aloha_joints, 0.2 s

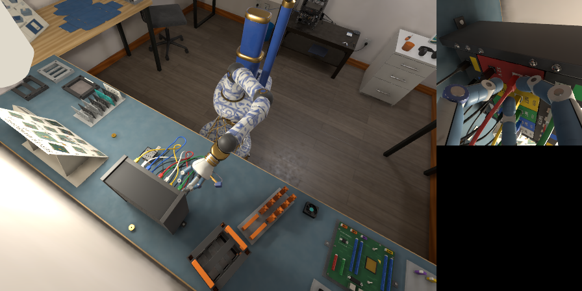R joints -50 72 -84 64 57 34 44, 816 99 173, 80 -34 -49, 23 -59 78, 21, tips 0 -18 146, 16 9 147, -16 9 147. Torso joints 413. Base. Camera 1023 295 953, -49 -18 -85, -44 89 7
[-0.879, 1.262, -1.471, 1.121, 0.988, 0.585, 0.770, 0.15, 0.000, -0.018, 0.146, 0.016, 0.009, 0.147, -0.016, 0.009, 0.147, 0.413, 0.000, 0.000, 0.000]

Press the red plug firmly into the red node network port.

[-0.869, 1.264, -1.474, 1.103, 0.984, 0.593, 0.778, 0.08, 0.000, -0.013, 0.146, 0.011, 0.006, 0.147, -0.011, 0.007, 0.147, 0.413, 0.000, 0.000, 0.000]
